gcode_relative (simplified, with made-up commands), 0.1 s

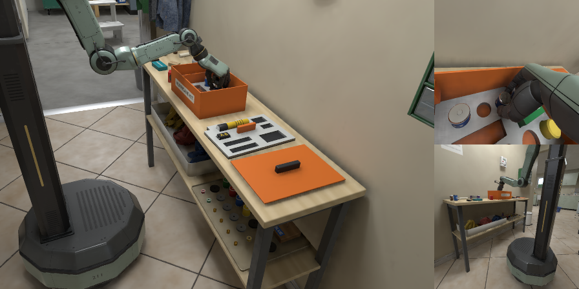R 655 -104 858, 15 15 -98, 71 -70 0, 21, tips 20 29 149, 21 83 150, 8 54 76, -14 51 67. Base. Camera -27 -1326 1471, 41 72 -55, 89 -46 6

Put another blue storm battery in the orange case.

G91 G1 X0.0 Y0.0 Z0.0 A0.0 B0.0 C0.0 S24.2
M100 (thumb) -0.1 1.2 0.0
M100 (middle) 0.0 -1.1 5.0
M100 (ring) 0.0 -2.0 5.1
